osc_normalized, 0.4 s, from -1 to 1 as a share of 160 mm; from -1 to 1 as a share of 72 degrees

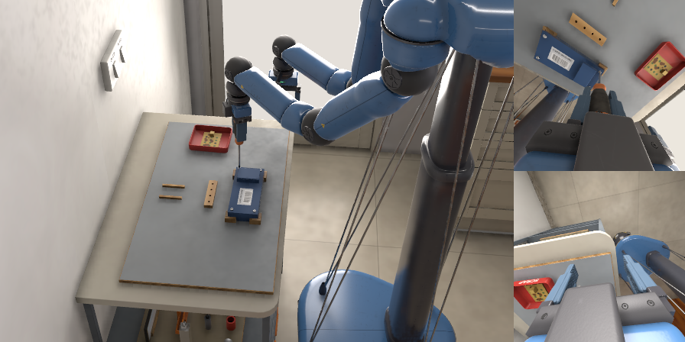R 311 -453 102, 0 0 -100, -100 8 0, 86. L 445 -188 191, 0 0 -100, 31 -95 0, 33. Base. Camera 377 1392 1468, 1 -74 -67, -100 -1 0

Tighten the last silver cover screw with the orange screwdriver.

[0.000, 0.000, 0.000, 0.000, 0.000, 0.000, -0.84, 0.003, 0.010, 0.000, -0.001, -0.001, -0.696, 1.00, 0.000, 0.000, 0.000]
